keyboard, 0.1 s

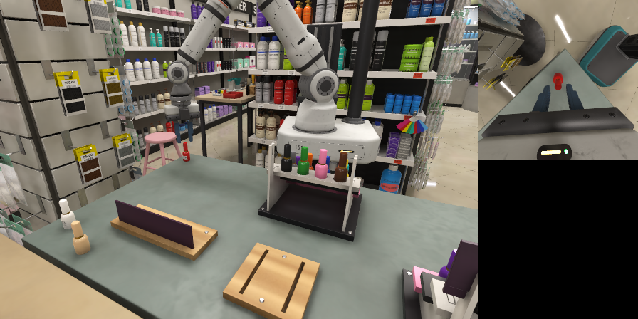R -198 281 894, 0 100 0, 91 0 41, 32. Base. Camera 366, -1 38 93, 100 1 0

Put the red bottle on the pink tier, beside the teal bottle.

> a1 f7 x8
